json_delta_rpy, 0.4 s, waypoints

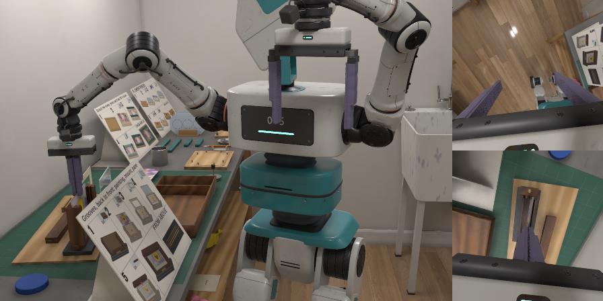R 303 -575 166, 0 0 -100, 47 -88 0, 2. L 466 204 479, 0 0 -100, 0 -100 0, 128. Base. Camera 1379 509 704, -85 -45 -28, -46 89 -4

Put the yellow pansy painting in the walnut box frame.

{"right": {"position": {"x": -0.1, "y": 0.0, "z": 0.1}, "rotation": {"roll": 0.0, "pitch": 0.1, "yaw": 0.0}, "grip": 0.23}, "left": {"position": {"x": -0.1, "y": -0.2, "z": 0.1}}}
